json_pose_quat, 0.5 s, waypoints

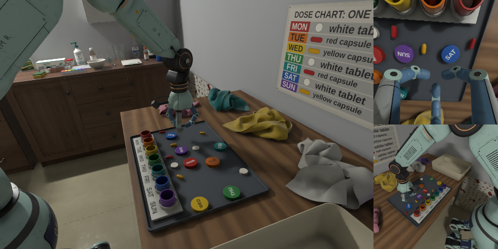R 505 72 835, -1 0 -100, 66 75 0, 25, tips 0 -21 132, 17 10 132, -17 10 132. Camera 157 -511 1220, 47 74 -48, 83 -56 -6
{"arm": {"position": [0.505, 0.072, 0.835], "rotation": [0.007, -0.354, -0.935, 0.000], "gripper": 0.025, "thumb": [0.000, -0.021, 0.132], "index": [0.017, 0.010, 0.132], "middle": [-0.017, 0.010, 0.132]}}

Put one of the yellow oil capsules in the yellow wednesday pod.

{"arm": {"position": [0.588, 0.055, 0.813], "rotation": [0.002, -0.474, -0.881, -0.003], "index": [0.018, 0.010, 0.132]}}
